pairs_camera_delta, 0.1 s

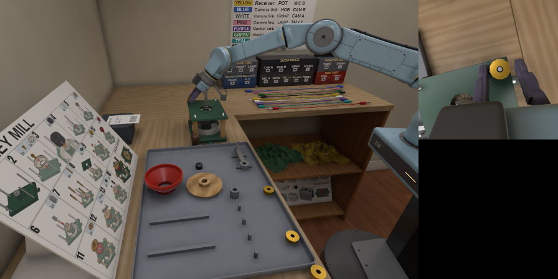R -68 -158 934, -62 70 35, -8 -50 86, 37. Camera 451, 0 -86 -50

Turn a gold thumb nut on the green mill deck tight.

position x=+3 y=-3 z=+2 rotation rx=-0.1 ry=-12.8 rz=-7.3 grip=-17
